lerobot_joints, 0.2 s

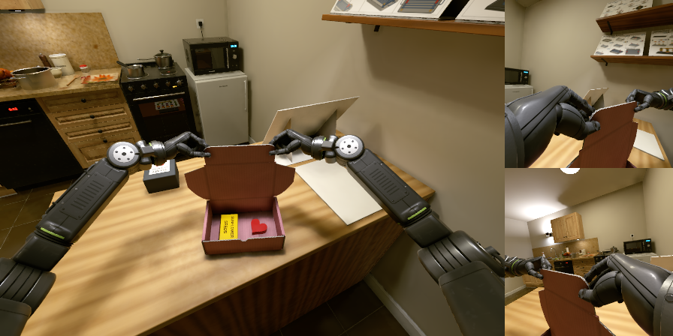R joints 52 38 -41 84 112 -41 0, 620 -93 1108, -4 88 -48, 88 26 40, 0, tips 14 31 104, 20 46 105, 4 39 104, -8 34 49, -18 33 45. L joints 52 37 -40 83 110 -41 1, 621 88 1110, -4 -88 -48, -88 26 -40, 0, tips 15 -30 104, 22 -44 106, 4 -37 101, -8 -33 49, -18 -33 44. Torso joints 756. Base. Head -4 39. Camera 139 -6 1437, 77 -5 -63, -7 -100 0
{"right_j1.pos": 51.9, "right_j2.pos": 38.4, "right_j3.pos": -40.9, "right_j4.pos": 83.7, "right_j5.pos": 111.6, "right_j6.pos": -40.5, "right_j7.pos": 0.1, "right_grip.pos": 0, "right_thumb_x.pos": 13.5, "right_thumb_y.pos": 31.2, "right_thumb_z.pos": 104.2, "right_index_x.pos": 19.7, "right_index_y.pos": 45.7, "right_index_z.pos": 105.0, "right_middle_x.pos": 3.6, "right_middle_y.pos": 39.1, "right_middle_z.pos": 104.2, "right_ring_x.pos": -7.9, "right_ring_y.pos": 33.9, "right_ring_z.pos": 49.0, "right_little_x.pos": -17.6, "right_little_y.pos": 33.1, "right_little_z.pos": 44.5, "left_j1.pos": 51.9, "left_j2.pos": 37.2, "left_j3.pos": -40.1, "left_j4.pos": 83.4, "left_j5.pos": 109.8, "left_j6.pos": -41.2, "left_j7.pos": 1.1, "left_grip.pos": 0, "left_thumb_x.pos": 15.3, "left_thumb_y.pos": -29.7, "left_thumb_z.pos": 104.2, "left_index_x.pos": 22.2, "left_index_y.pos": -43.7, "left_index_z.pos": 106.0, "left_middle_x.pos": 4.3, "left_middle_y.pos": -37.1, "left_middle_z.pos": 101.2, "left_ring_x.pos": -8.2, "left_ring_y.pos": -33.5, "left_ring_z.pos": 48.7, "left_little_x.pos": -17.9, "left_little_y.pos": -32.9, "left_little_z.pos": 44.1, "t1.pos": 755.7, "forward.pos": 0.0, "left.pos": 0.0, "turn_left.pos": 0.0, "pan.pos": -3.8, "tilt.pos": 39.0}

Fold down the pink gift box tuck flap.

{"right_j1.pos": 46.7, "right_j2.pos": 35.1, "right_j3.pos": -35.0, "right_j4.pos": 82.6, "right_j5.pos": 114.1, "right_j6.pos": -39.5, "right_j7.pos": -15.7, "right_grip.pos": 0, "right_thumb_x.pos": 13.5, "right_thumb_y.pos": 48.2, "right_thumb_z.pos": 97.2, "right_index_x.pos": 17.8, "right_index_y.pos": 36.7, "right_index_z.pos": 101.0, "right_middle_x.pos": 4.6, "right_middle_y.pos": 33.1, "right_middle_z.pos": 100.2, "right_ring_x.pos": -7.9, "right_ring_y.pos": 34.7, "right_ring_z.pos": 47.6, "right_little_x.pos": -17.5, "right_little_y.pos": 33.8, "right_little_z.pos": 44.0, "left_j1.pos": 47.3, "left_j2.pos": 34.4, "left_j3.pos": -35.3, "left_j4.pos": 82.6, "left_j5.pos": 112.8, "left_j6.pos": -39.4, "left_j7.pos": -14.5, "left_grip.pos": 0, "left_thumb_x.pos": 13.4, "left_thumb_y.pos": -50.4, "left_thumb_z.pos": 95.2, "left_index_x.pos": 16.1, "left_index_y.pos": -29.5, "left_index_z.pos": 99.9, "left_middle_x.pos": 4.2, "left_middle_y.pos": -34.8, "left_middle_z.pos": 99.8, "left_ring_x.pos": -8.3, "left_ring_y.pos": -33.6, "left_ring_z.pos": 48.5, "left_little_x.pos": -17.9, "left_little_y.pos": -33.9, "left_little_z.pos": 43.2, "t1.pos": 755.8, "forward.pos": 0.0, "left.pos": 0.1, "turn_left.pos": 0.0, "pan.pos": -3.8, "tilt.pos": 39.0}
